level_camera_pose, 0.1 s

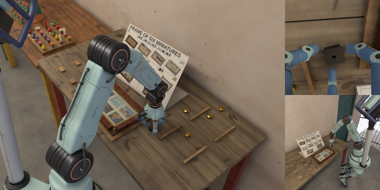R 63 1047 889, 0 100 1, -7 -1 100, 56, tips 0 -36 147, 31 18 147, -31 18 147. Base. Camera 1075, 1 69 72, 100 -1 0
R516762472500600501493499600056t500500500i500500500m500500500 B500500500

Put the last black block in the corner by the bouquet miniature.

R516762472500600501493499600047t500505500i496498500m504498500
